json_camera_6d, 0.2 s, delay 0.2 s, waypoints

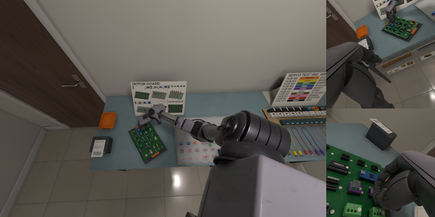R -151 146 940, -14 59 79, -96 12 -27, 2, tips 15 38 124, 22 63 127, 5 47 121, -12 43 55, -28 40 51. L -290 487 373, 18 63 75, 14 74 -66, 96, tips 15 12 123, 26 -105 124, 5 -106 125, -16 -106 122, -40 -102 103. Base. Head -64 60. Camera 936, 0 -50 -87
{"right": {"position": [-0.151, 0.146, 0.940], "rotation": [0.256, 0.796, -0.549, -0.956, 0.123, -0.267], "gripper": 0.002, "thumb": [0.015, 0.038, 0.124], "index": [0.022, 0.063, 0.127], "middle": [0.005, 0.047, 0.121], "ring": [-0.012, 0.043, 0.055], "little": [-0.028, 0.040, 0.051]}, "left": {"position": [-0.290, 0.487, 0.373], "rotation": [0.975, -0.218, -0.043, 0.137, 0.743, -0.655], "gripper": 0.096, "thumb": [0.015, 0.012, 0.123], "index": [0.026, -0.105, 0.124], "middle": [0.005, -0.106, 0.125], "ring": [-0.016, -0.106, 0.122], "little": [-0.040, -0.102, 0.103]}, "base": [0.000, 0.000, 0.000], "head": [-1.118, 1.049]}

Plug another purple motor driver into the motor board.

{"right": {"position": [-0.151, 0.136, 0.922], "rotation": [0.255, 0.797, -0.547, -0.955, 0.121, -0.269], "gripper": 0.015, "thumb": [0.014, 0.030, 0.123], "index": [0.022, 0.066, 0.126], "middle": [0.005, 0.060, 0.123], "ring": [-0.012, 0.041, 0.060], "little": [-0.028, 0.039, 0.055]}, "left": {"position": [-0.290, 0.488, 0.373], "rotation": [0.975, -0.218, -0.043, 0.137, 0.743, -0.655], "gripper": 0.096, "thumb": [0.015, 0.012, 0.123], "index": [0.026, -0.105, 0.124], "middle": [0.005, -0.106, 0.125], "ring": [-0.016, -0.106, 0.122], "little": [-0.040, -0.102, 0.103]}, "base": [-0.001, 0.000, 0.000], "head": [-1.117, 1.049]}
